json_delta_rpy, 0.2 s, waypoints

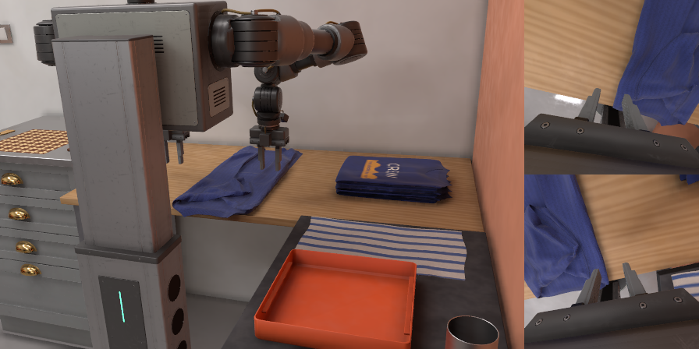R 402 -179 129, 3 1 -100, -4 -100 -2, 39. L 401 149 128, 2 0 -100, 4 -100 0, 39. Base. Camera -1036 -642 628, 89 30 -33, 31 -95 -4

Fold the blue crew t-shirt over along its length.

{"right": {"position": {"x": -19.0, "y": 8.8, "z": -16.1}, "rotation": {"roll": 0.5, "pitch": 0.5, "yaw": 0.0}}, "left": {"position": {"x": -19.9, "y": -9.9, "z": -16.1}, "rotation": {"roll": -1.0, "pitch": 0.1, "yaw": 0.0}}}
